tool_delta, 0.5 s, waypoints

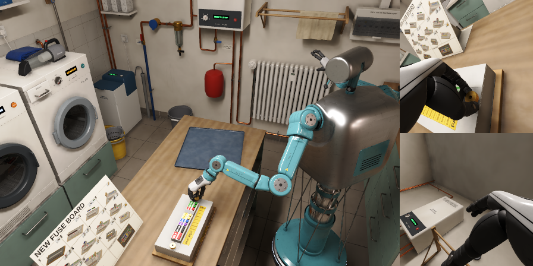R 691 720 1732, -29 22 93, -39 -91 10, 96, tips 15 -12 123, 21 106 124, 4 106 125. L -46 1079 971, 0 100 0, 93 0 36, 7, tips 15 -31 124, 17 -64 125, 6 -44 72. Base. Camera 2014, -2 58 81, 100 3 0

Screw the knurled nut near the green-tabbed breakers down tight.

R500500500t500500500i500500500m500500500 L501500500500500524493t504470487i503529487m500500494 B500500500
